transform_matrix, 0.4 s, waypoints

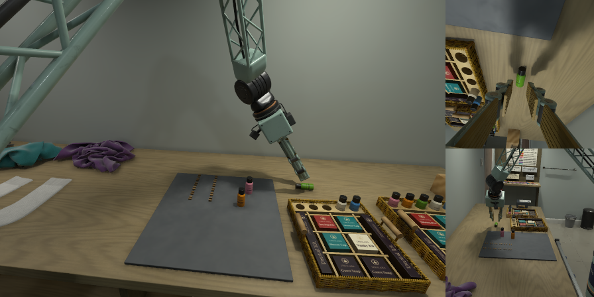R 612 -597 76, -10 -55 -83, 98 -19 0, 33. Base. Camera -44 -251 442, 92 -10 -39, -10 -100 2
matrix: 0.159 0.982 -0.100 0.612 0.816 -0.188 -0.546 -0.597 -0.555 0.005 -0.832 0.076; gripper: 0.033
base: 0.000 0.000 0.000

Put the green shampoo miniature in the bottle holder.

matrix: 0.132 0.983 -0.131 0.615 0.698 -0.186 -0.692 -0.587 -0.704 0.000 -0.710 0.076
